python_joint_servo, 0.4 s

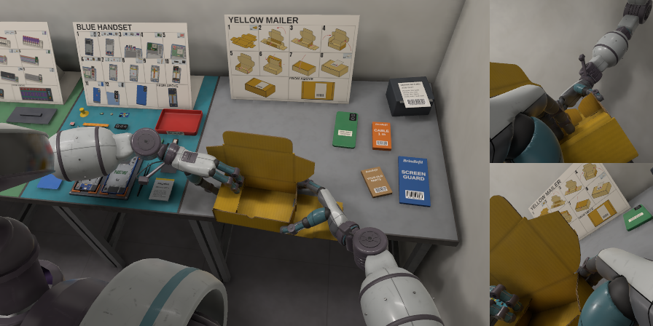R joints 17 56 -23 104 132 -29 -13, 565 -222 39, -6 94 -33, 100 6 0, 119, tips 21 -17 149, 30 132 150, 6 131 154. L joints 70 47 -77 106 118 -31 -68, 568 -25 52, 3 -49 -87, -5 87 -49, 57, tips 22 -27 153, 30 -103 155, 6 -105 155. Torso joints 496. Base. Camera 22 -358 986, 55 25 -79, 29 -95 -10
right.servo_j([0.296, 0.971, -0.398, 1.813, 2.311, -0.506, -0.229])
right.gripper.move(0.119)
right.move_thumb(0.021, -0.017, 0.149)
right.move_index(0.030, 0.132, 0.150)
right.move_middle(0.006, 0.131, 0.154)
left.servo_j([1.219, 0.821, -1.342, 1.848, 2.062, -0.536, -1.182])
left.gripper.move(0.057)
left.move_thumb(0.022, -0.027, 0.153)
left.move_index(0.030, -0.103, 0.155)
left.move_middle(0.006, -0.105, 0.155)
torso.move(0.496)
base.move(0.000, 0.000, 0.000)

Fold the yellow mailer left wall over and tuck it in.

right.servo_j([0.304, 0.976, -0.406, 1.807, 2.309, -0.518, -0.223])
right.gripper.move(0.114)
right.move_thumb(0.020, -0.012, 0.149)
right.move_index(0.029, 0.126, 0.152)
right.move_middle(0.006, 0.115, 0.155)
left.servo_j([1.011, 0.792, -1.127, 1.791, 2.325, -0.618, -1.509])
left.gripper.move(0.064)
left.move_thumb(0.021, -0.016, 0.153)
left.move_index(0.030, -0.100, 0.155)
left.move_middle(0.006, -0.100, 0.154)
